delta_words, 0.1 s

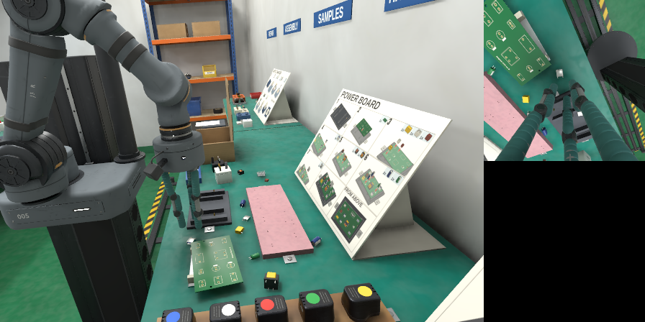R -141 354 564, 1 100 1, -94 1 -34, 29. Base. Camera 396, -3 36 93, 100 7 0

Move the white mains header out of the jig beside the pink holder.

R left 6 up 3 away 40 ccw 19 B500500500
